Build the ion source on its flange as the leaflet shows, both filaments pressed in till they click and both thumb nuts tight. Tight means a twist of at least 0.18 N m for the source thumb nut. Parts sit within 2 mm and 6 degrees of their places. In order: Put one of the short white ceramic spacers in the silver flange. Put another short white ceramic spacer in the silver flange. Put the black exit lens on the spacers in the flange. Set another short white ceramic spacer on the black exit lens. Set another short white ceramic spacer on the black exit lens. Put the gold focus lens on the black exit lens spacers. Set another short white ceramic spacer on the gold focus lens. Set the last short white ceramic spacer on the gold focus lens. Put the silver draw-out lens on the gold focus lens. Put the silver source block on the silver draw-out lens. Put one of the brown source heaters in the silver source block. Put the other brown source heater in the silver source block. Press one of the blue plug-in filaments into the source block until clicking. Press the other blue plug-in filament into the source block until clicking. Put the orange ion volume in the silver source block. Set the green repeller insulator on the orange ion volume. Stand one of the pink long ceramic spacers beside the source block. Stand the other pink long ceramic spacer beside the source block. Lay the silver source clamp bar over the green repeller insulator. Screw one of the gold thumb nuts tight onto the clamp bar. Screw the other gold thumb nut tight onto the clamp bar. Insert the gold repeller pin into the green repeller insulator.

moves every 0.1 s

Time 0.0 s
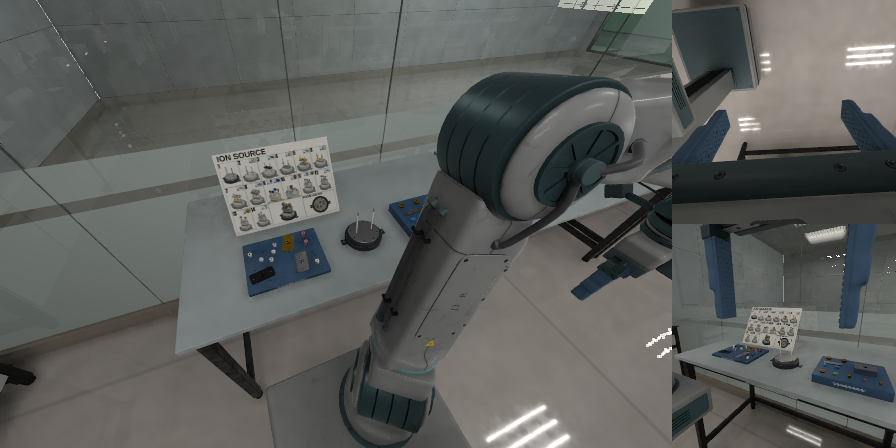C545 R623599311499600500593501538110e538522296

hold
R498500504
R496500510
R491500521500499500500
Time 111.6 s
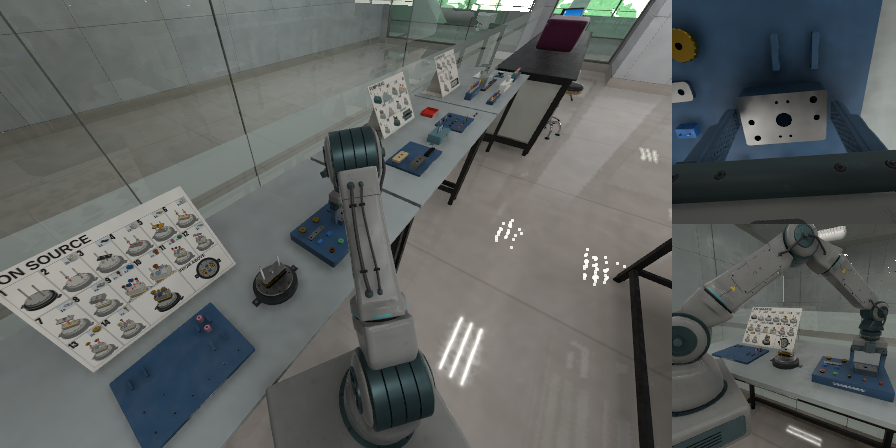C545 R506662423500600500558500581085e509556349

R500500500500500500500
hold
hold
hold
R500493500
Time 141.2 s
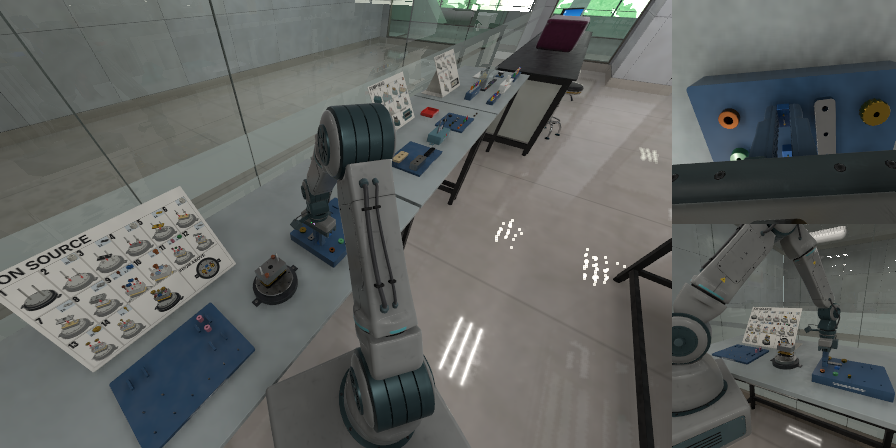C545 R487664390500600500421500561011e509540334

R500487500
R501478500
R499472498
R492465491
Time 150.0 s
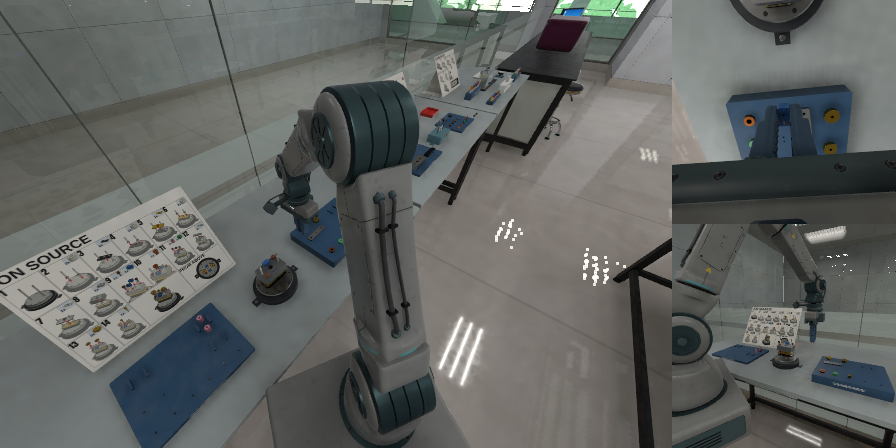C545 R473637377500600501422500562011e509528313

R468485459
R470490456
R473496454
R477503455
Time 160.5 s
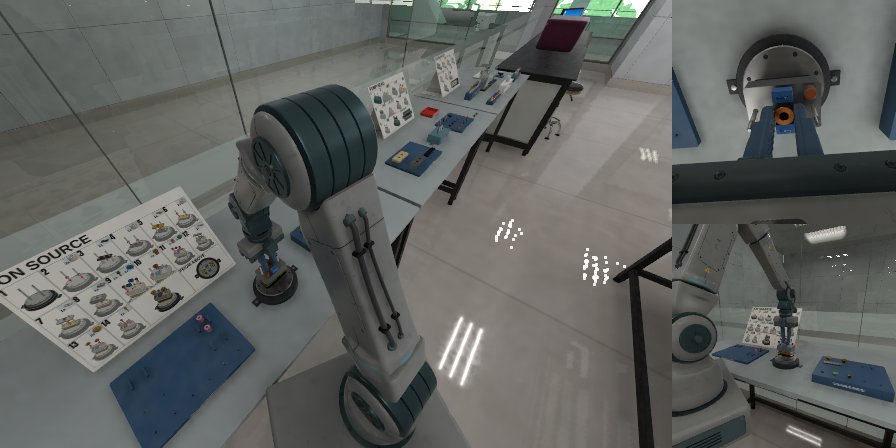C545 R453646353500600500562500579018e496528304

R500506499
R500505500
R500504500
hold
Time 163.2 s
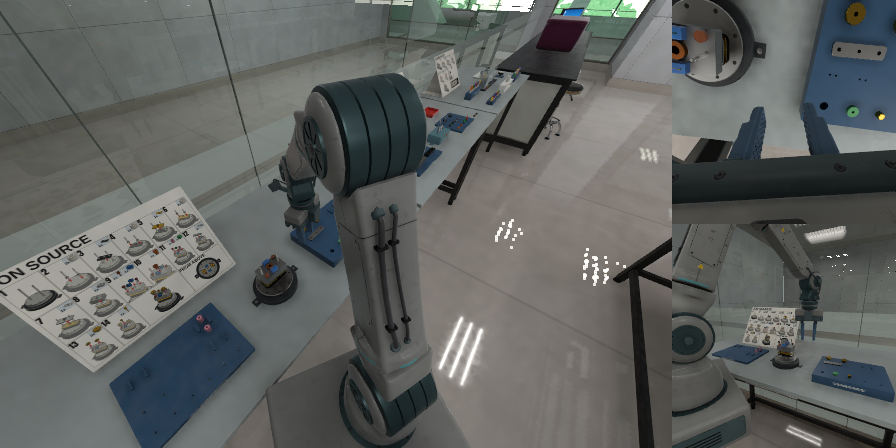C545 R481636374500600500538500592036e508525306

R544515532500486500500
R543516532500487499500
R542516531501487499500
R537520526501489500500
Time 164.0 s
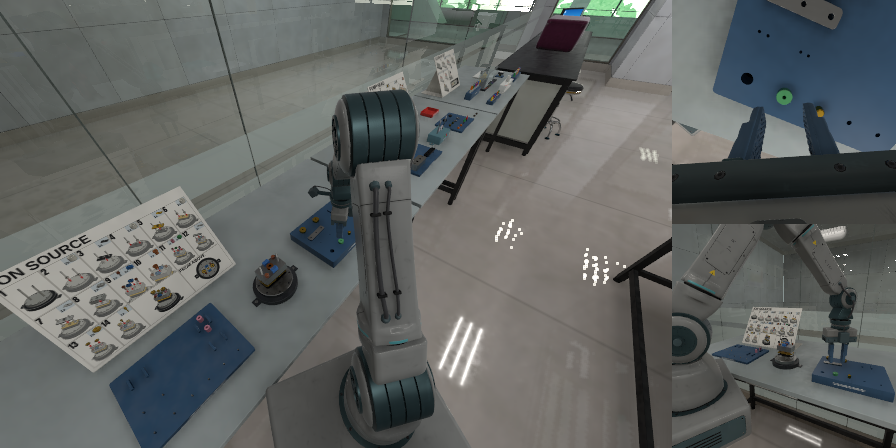C545 R505652391500600499514501599036e514534326

hold
hold
hold
R500506500500500500496
R501512500
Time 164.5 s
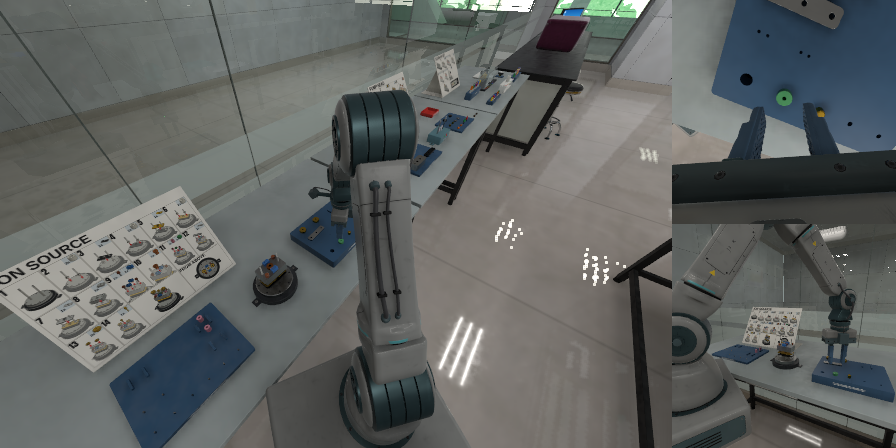C545 R505653391500600500514500599036e513535327

R501520500
R501524501
R500521500
R500514500
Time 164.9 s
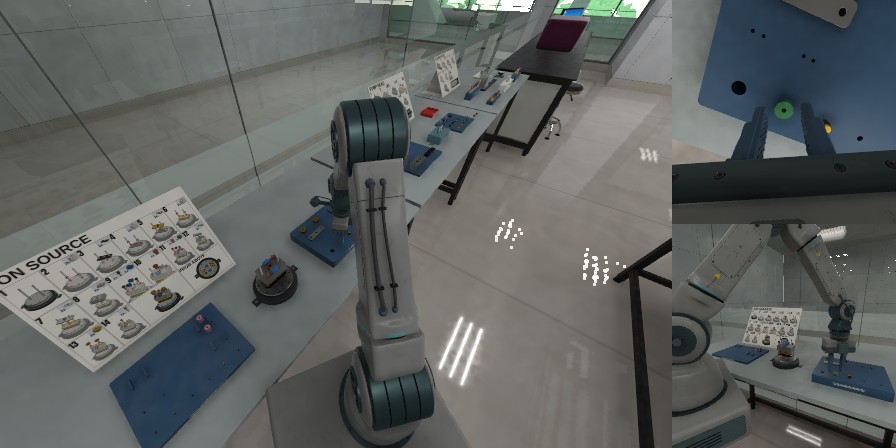C545 R505661391500600500514500599032e513538332

R500507499
hold
R500500500
R500499500500500500478
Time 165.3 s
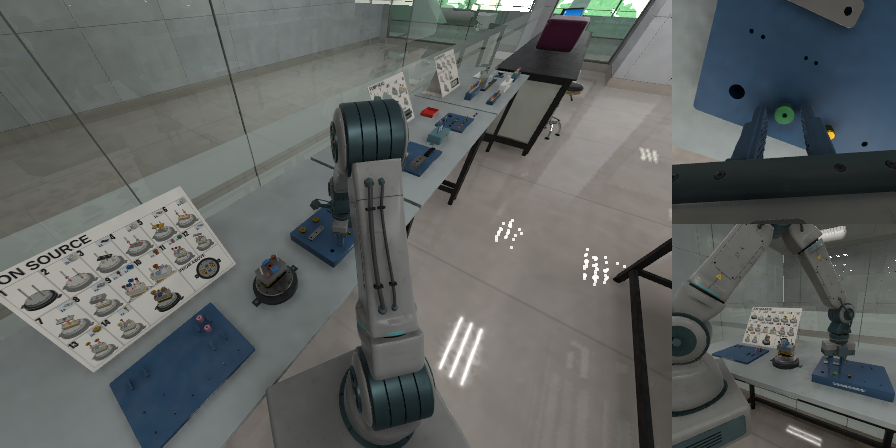C545 R505663391500600500514500599032e513539333

hold
hold
hold
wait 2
R500493500
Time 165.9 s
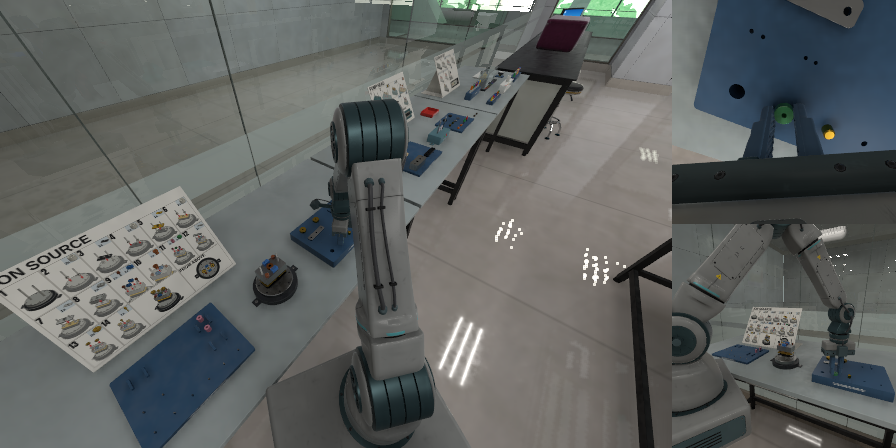C545 R505663391500600500514500599018e513539333

R500485500
R499473499500498499500
R496465497500496498500
R487466491500490497500
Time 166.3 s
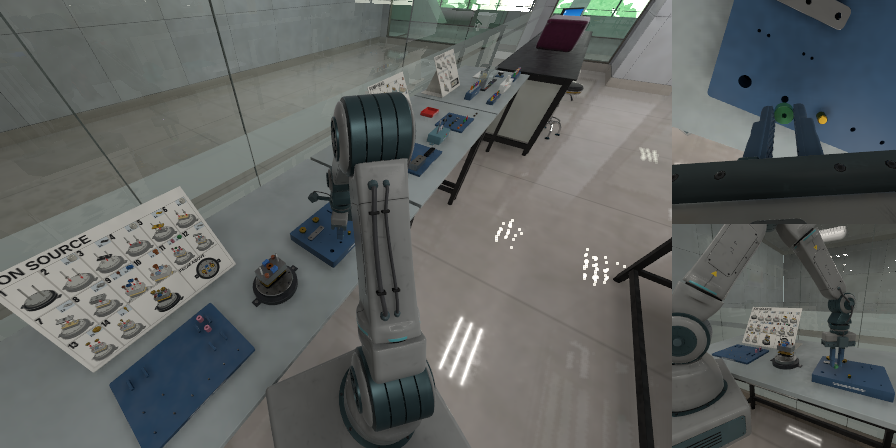C545 R504653391501600500511500599018e513535327

R477473484500485496500
R470481479500481495500
R468484477500481494500
R468486477500481494500
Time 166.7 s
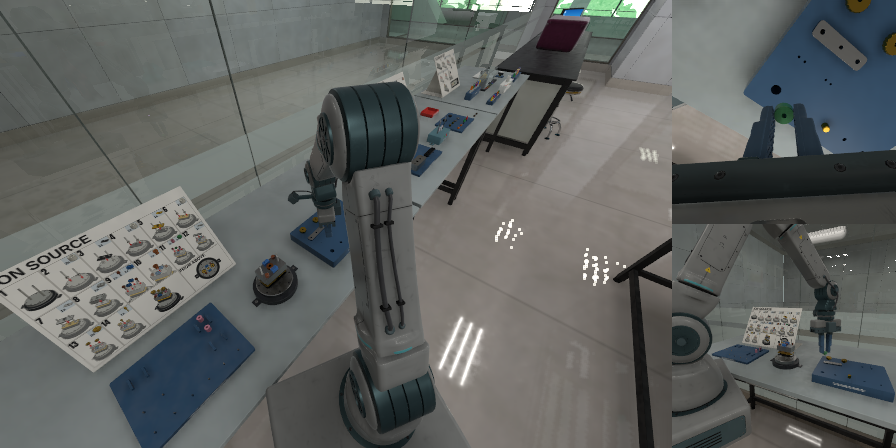C545 R494644383508600502486499599018e510530317

R468486477500481494500
R469486477501481495500
R469485477502481495500
R468486477502480495500
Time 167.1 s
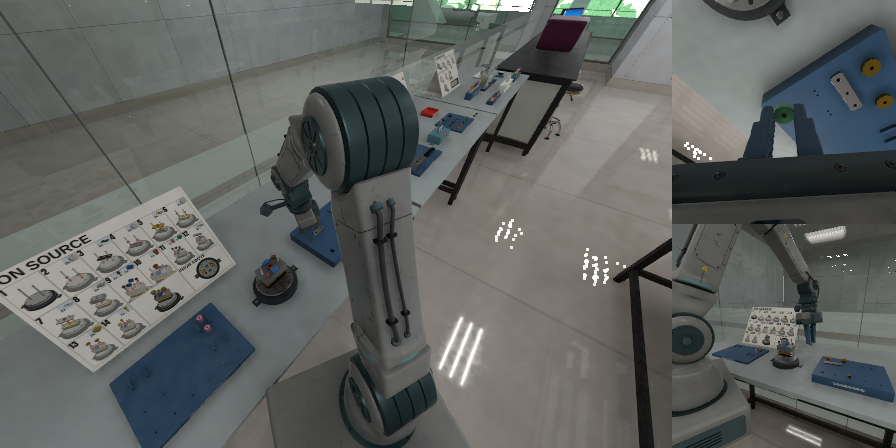C545 R480638373515599507459500591018e507526308

R468487477502481495500
R468489477503481496500
R467491476503481496500
R467495475503481496500
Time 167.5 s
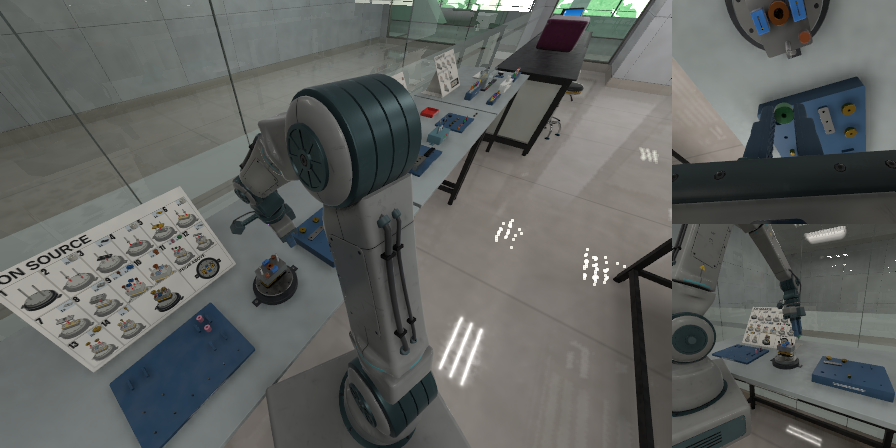C545 R467633363518597515435500576018e505525301

R466499475503482496500
R469510477503487498500
R474521481502493499500
R485524489500497500500e482506505
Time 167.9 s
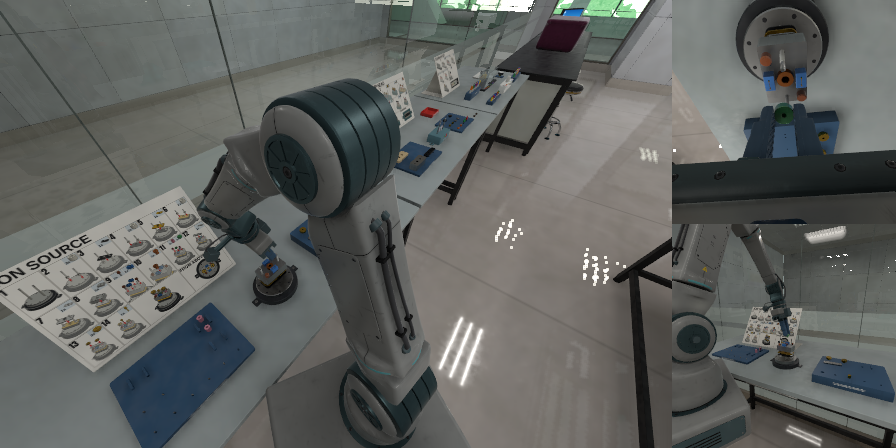C545 R454637354518596523422500562018e499525300

R495520496
R500512500
R501505501
hold
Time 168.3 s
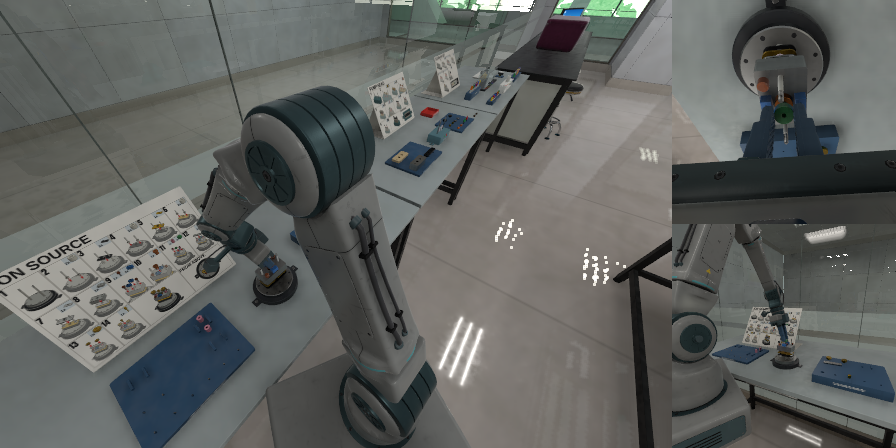C545 R453643352518596523421500562018e496527301

hold
R501502500
R501504501
hold
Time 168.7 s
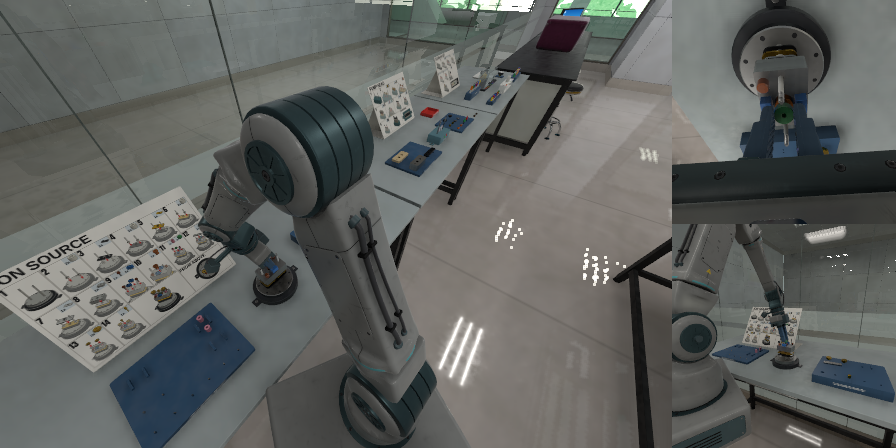C545 R453643353518596523421500562018e495527302

R500502500
R499502499
R499502498
R499501498
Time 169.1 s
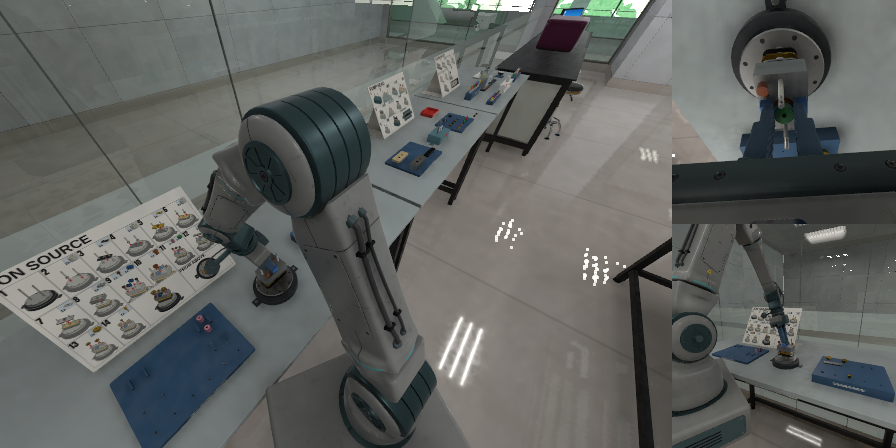C545 R453644352518596523421500562018e495527302

R499501499499500501500
R500501500494500505500
R501501501488500510500
R502501502484500513500
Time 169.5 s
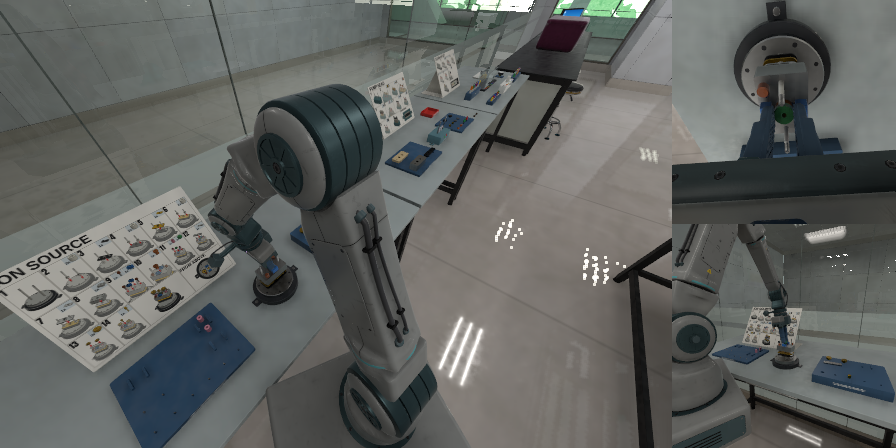C545 R453645352509599512421500562018e498527304

R502501503485500512500
R501502502491500508500
R501502501
R501501500499500500500
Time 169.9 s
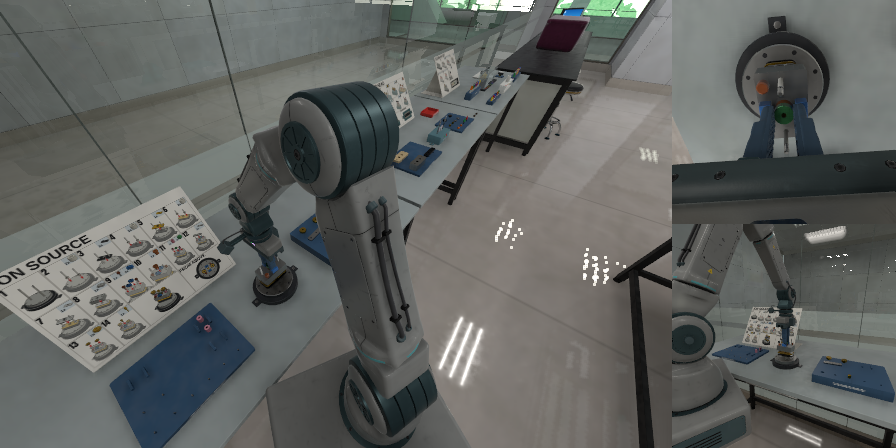C545 R453645353499600500421499562018e502528309

R501501500
hold
hold
R500500500
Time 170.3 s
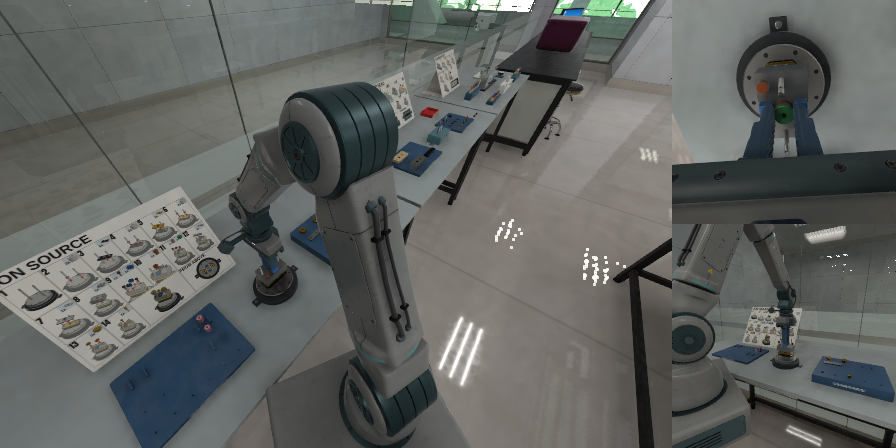C545 R453645353500600500421500562018e502528309

R500500500501500500514
R500500500501500500507
hold
hold
R500499500
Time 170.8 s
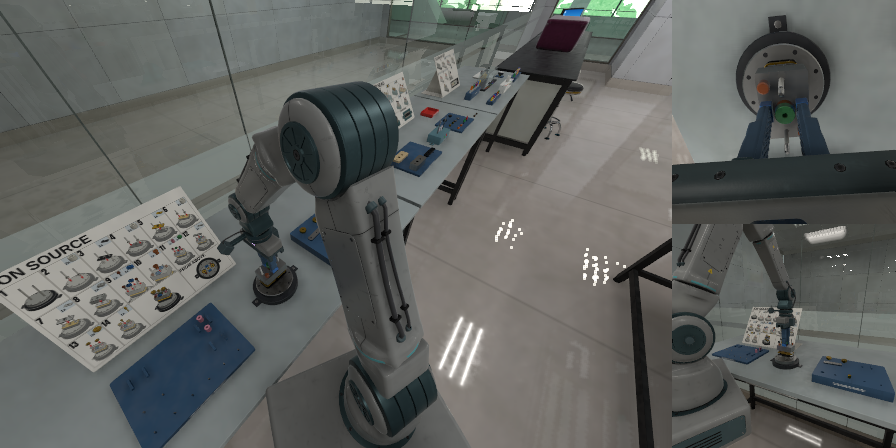C545 R453645353500600501421500562025e502528309

R500493500
R499485499
R496474496
R490468490
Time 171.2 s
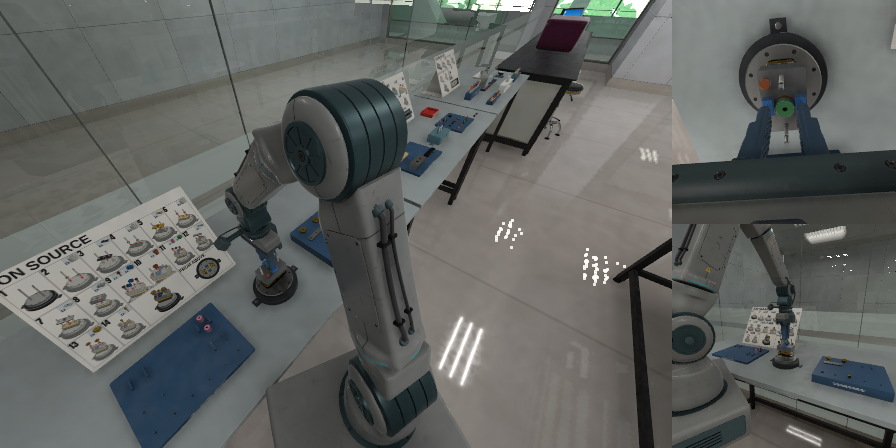C545 R453639352500600501421500562025e504526305

R478476478
R466490468499500500504
R460502463
R460510463
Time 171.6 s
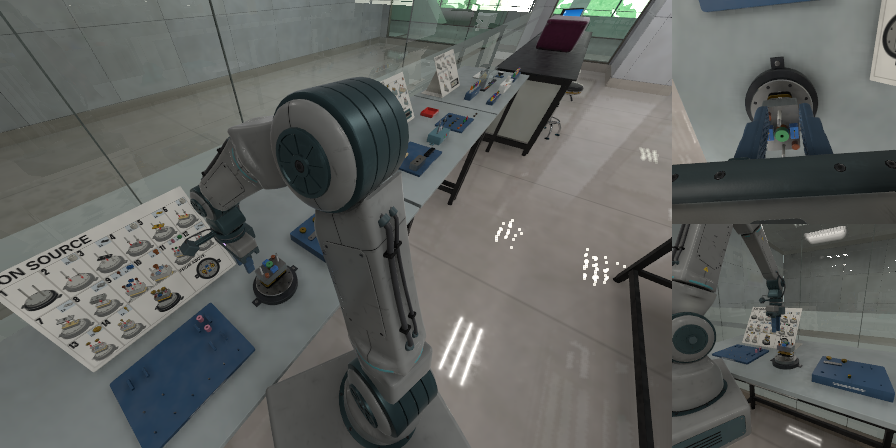C545 R441633340500600500421500562029e502525301

R461517463500500500497
R462521464
R463524465
R464525467
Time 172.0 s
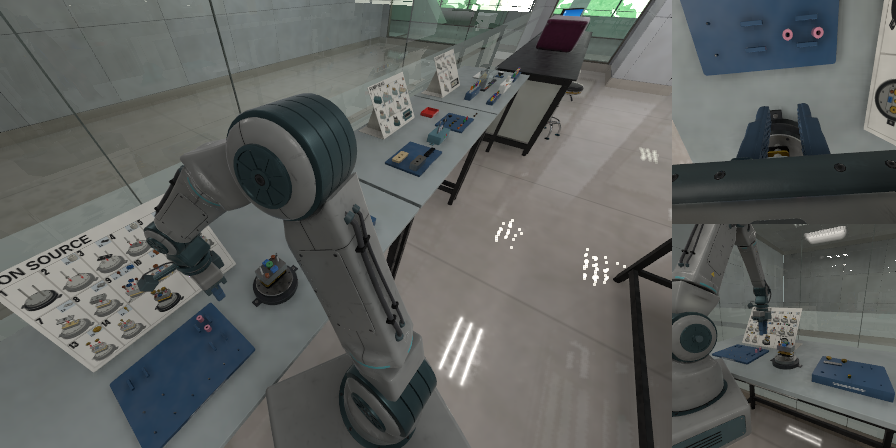C545 R427640327501600500421500562026e490529302

R470529473
R477530480
R488526489
R496518496
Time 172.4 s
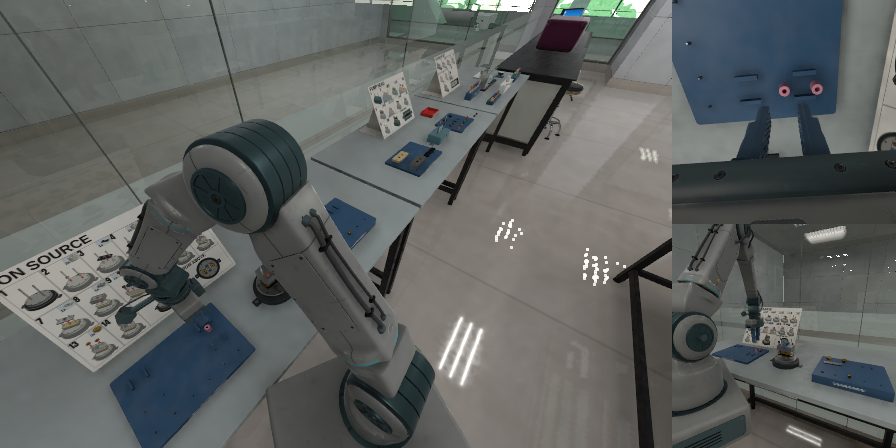C545 R415654316501600500421500562026e479536304

R500509499
hold
hold
hold
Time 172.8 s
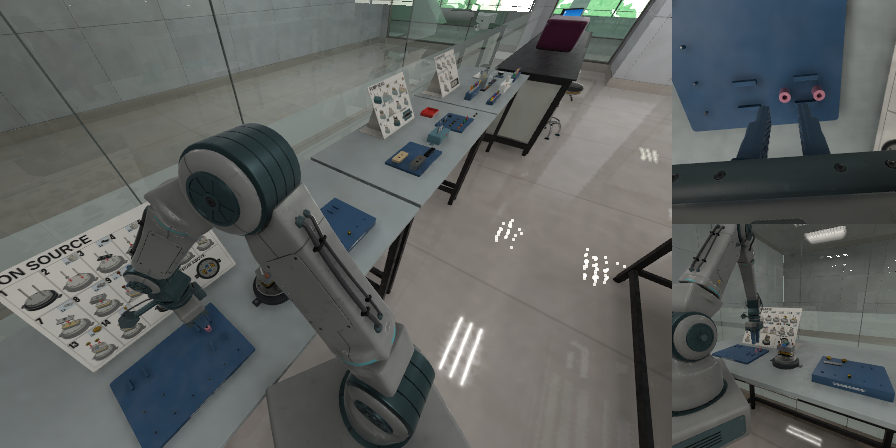C545 R415656316500600500421500562026e477536304

R500505500500500500496
R500512500
R500520501
R500524501
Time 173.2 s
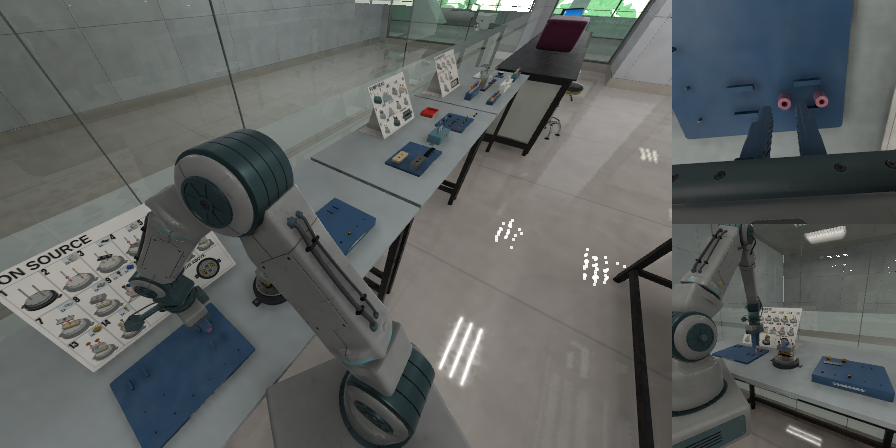C545 R415662316500600500421500562022e475538306

R500521500
R500514499
R500506500500499501500
hold
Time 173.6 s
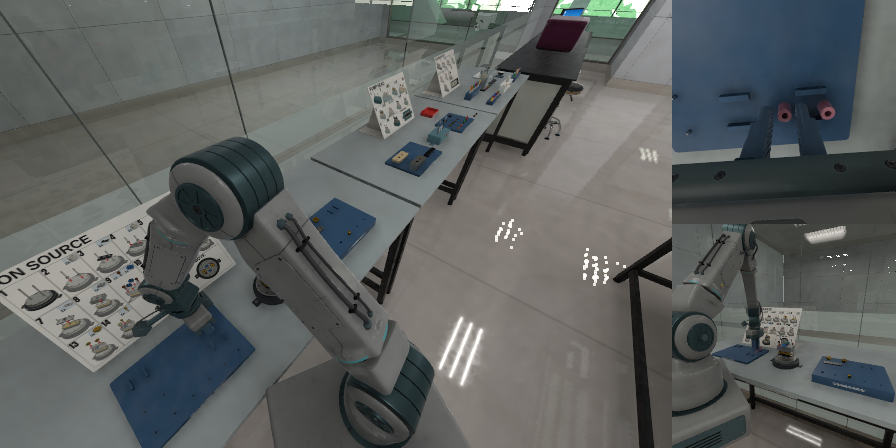C545 R415667316500600500421500561022e471542307

R500500500500500500500
hold
R500500500500500500487
hold
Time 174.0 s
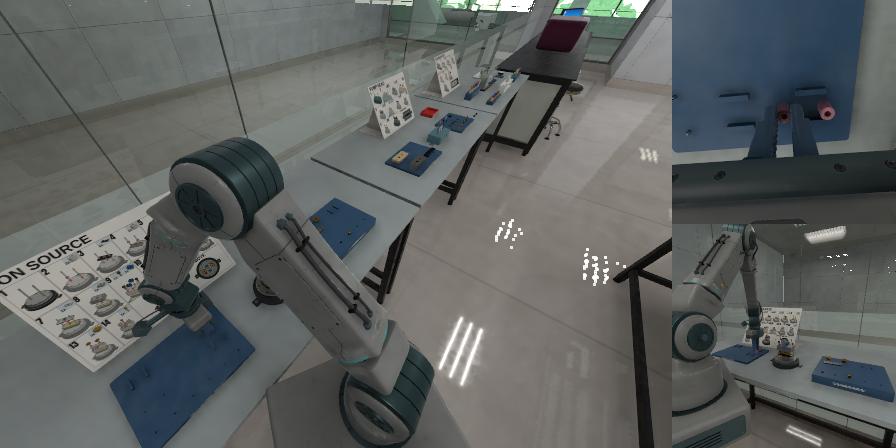C545 R415667316500600500421500561013e471542307

hold
hold
R500500500500500500495
hold
R500500500500500500504
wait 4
R500494500
R501486500
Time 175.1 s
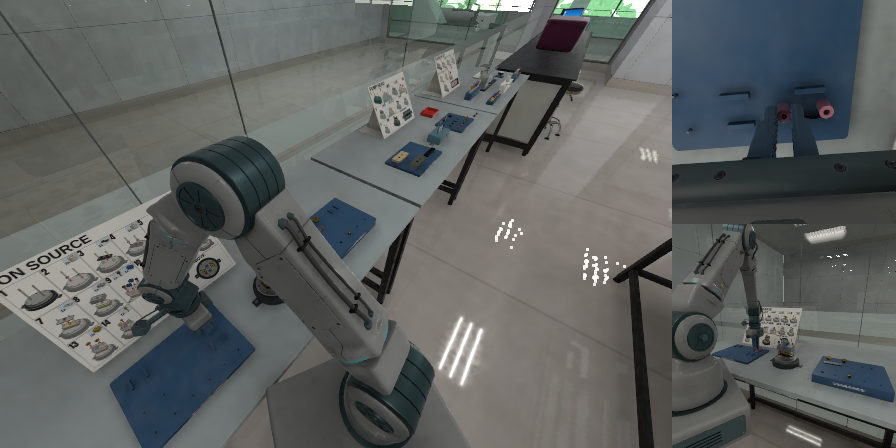C545 R415666316500600500421500561013e472541307

R503474502
R507465506
R516462515
R525464522
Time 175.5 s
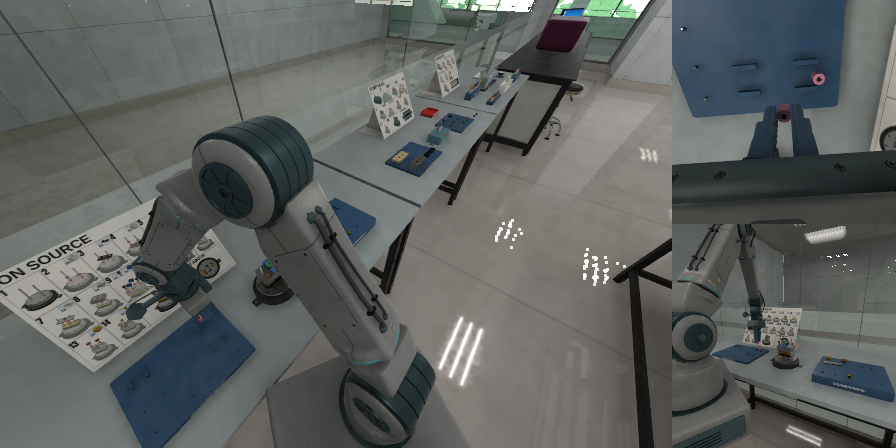C545 R419651320500600500421499561013e481535305

R531467528
R533470530
R533472530
R534473531
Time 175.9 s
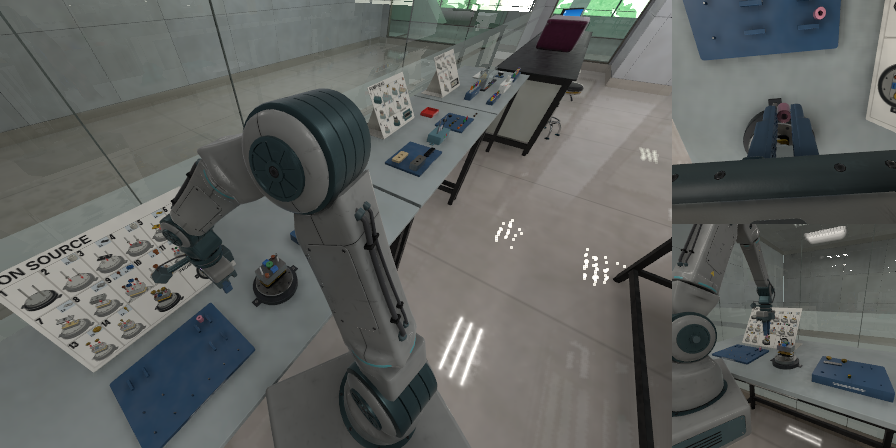C545 R433639333499600500421500561013e495528303

R536477533
R537482535
R537489537500500499500
R536494537
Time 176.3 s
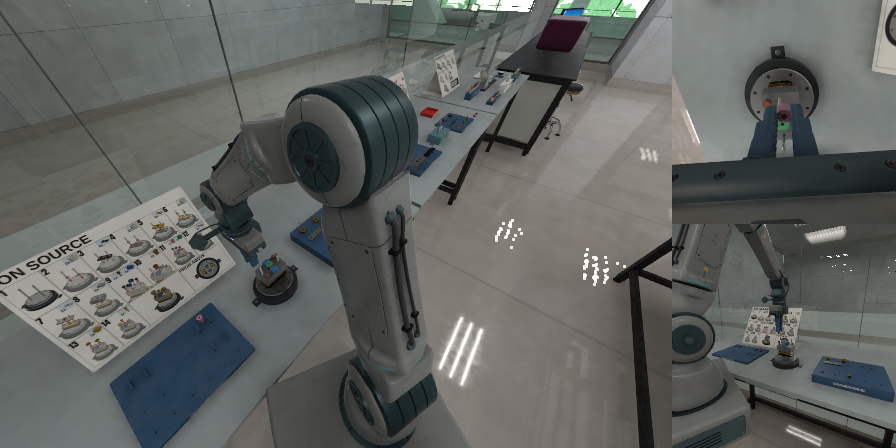C545 R448632348500600500421500561013e505525302

R534498535
R530501530
R519506519e501502505
R509509509
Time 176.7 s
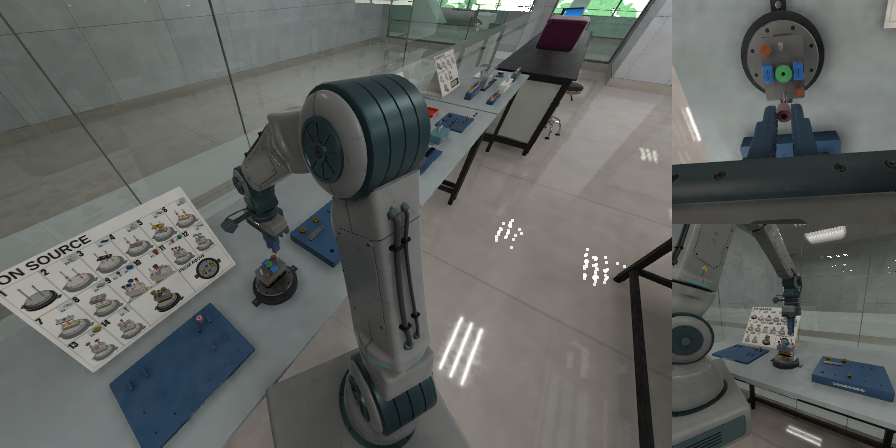C545 R458633358500600500421500561013e508525305

R502507503
R501504501
hold
hold
hold
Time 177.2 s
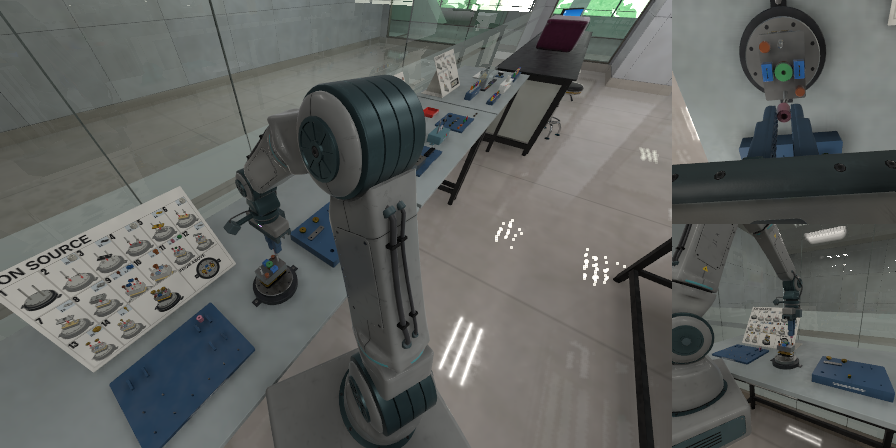C545 R458635359500600500421500561013e507525306

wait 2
R499501500
R498503500
R498505500
R499506500
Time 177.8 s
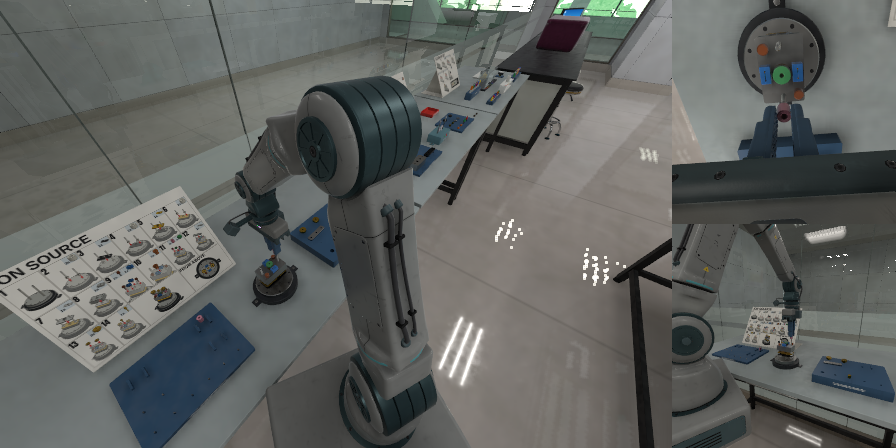C545 R458636359500600500421500561013e507526306

R501506500499500501500
R501505501497500503500
R501505501497500503500
R501505501498500502500
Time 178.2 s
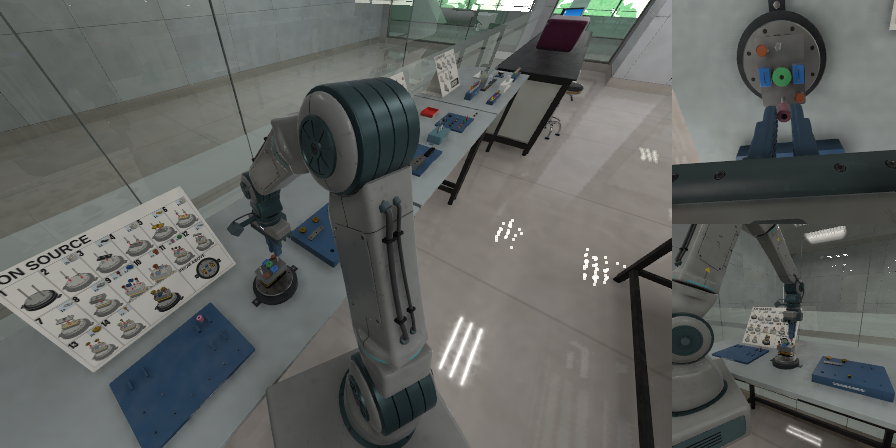C545 R458639359497600496421500561013e507527309

R500505500
R500504500
R500504500502500498500
R500504499504500497500
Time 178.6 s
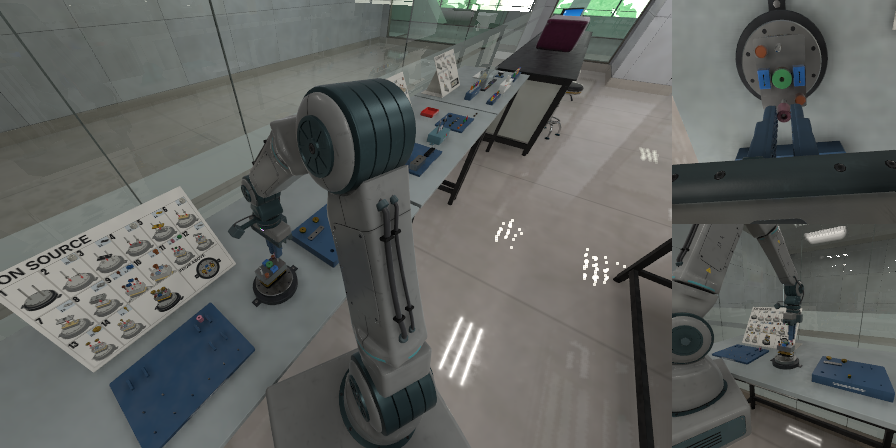C545 R458640359498600498421500561013e506527310

R499504499503500497500
R500504499
R500505500
R500506500
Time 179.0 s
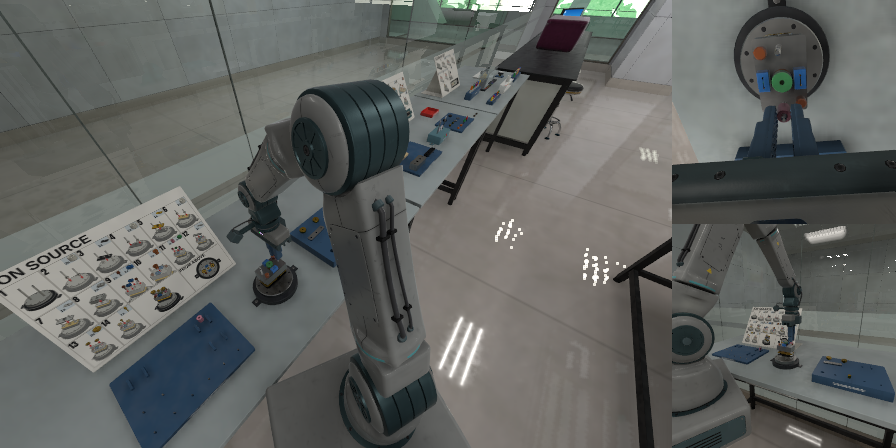C545 R458642359500600500421500561013e505527310

R500506500
R500505500
R500505500
R500505500
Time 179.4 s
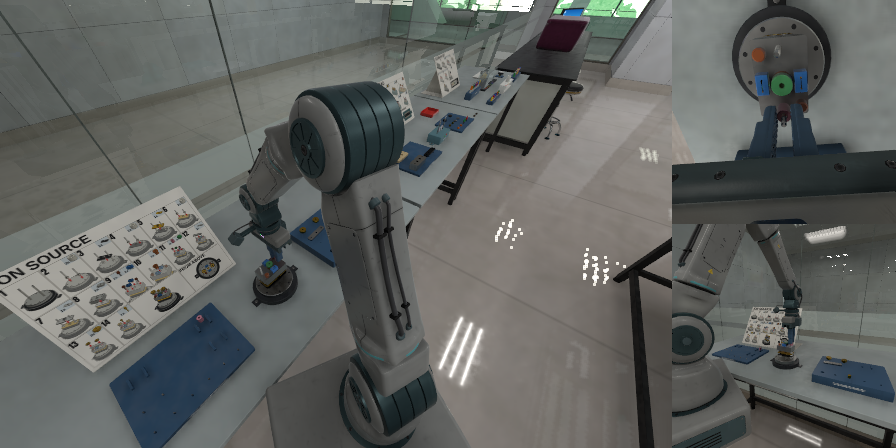C545 R458644359500600500421500561013e504528311

R500504500
hold
hold
R500500500500500500514
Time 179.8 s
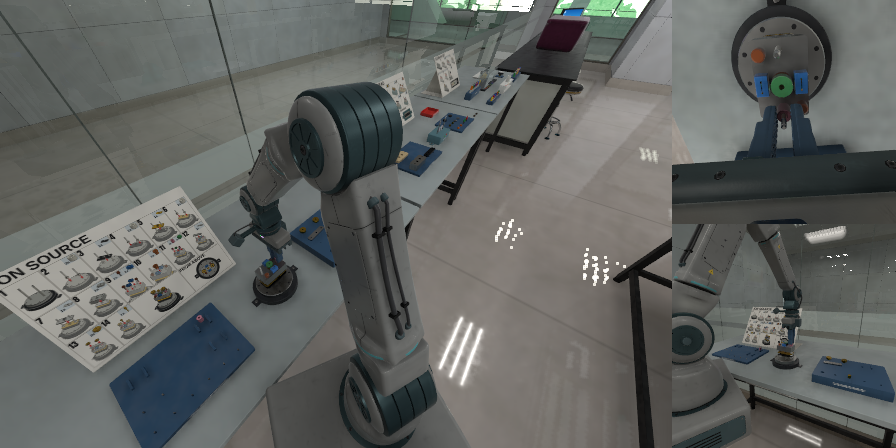C545 R458645359500600500421500561013e504528311

R500500500500500500506
hold
hold
R500498500
R500493500
